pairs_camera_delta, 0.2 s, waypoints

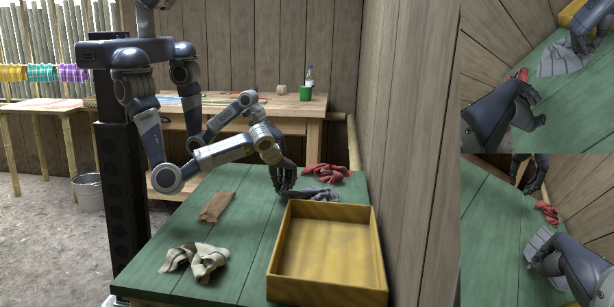R 165 114 1334, 5 94 33, 65 -28 70, 0, tips 14 38 125, 18 52 126, 4 50 125, -13 46 122, -28 49 109. L 156 9 1528, -7 96 27, -93 -16 33, 28, tips 15 -25 124, 21 -68 125, 4 -68 125, -13 -69 122, -28 -71 109. Base. Camera 580, -2 -95 -30

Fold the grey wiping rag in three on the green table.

R: position x=-18 y=+0 z=-3 rotation rx=-0.3 ry=+3.7 rz=+1.6 thumb thumb_x=+4 thumb_y=+28 thumb_z=-12 index index_x=+1 index_y=-17 index_z=-6 middle middle_x=+1 middle_y=-7 middle_z=-4 little little_x=+0 little_y=+0 little_z=+0 | L: position x=+0 y=+0 z=+0 grip=-1 thumb thumb_x=+0 thumb_y=+0 thumb_z=+1 index index_x=+0 index_y=+0 index_z=+0 middle middle_x=+0 middle_y=+0 middle_z=+0 ring ring_x=+0 ring_y=+0 ring_z=+0 little little_x=+0 little_y=+0 little_z=+0 | base forward=+0 left=+0 turn_left=+0.0
